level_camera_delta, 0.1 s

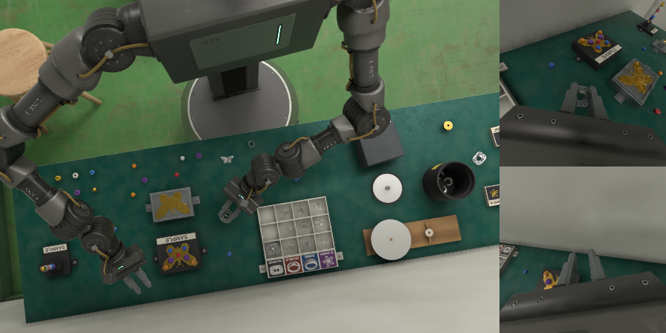R -299 1209 -205, 40 59 -70, -87 0 -50, 22. L -72 1294 -12, -54 58 -61, -74 1 67, 21. Base. Camera 1354, 0 99 11, 100 0 0

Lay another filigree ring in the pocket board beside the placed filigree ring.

R500500500500500500500 L547489483500519501494 B500500500
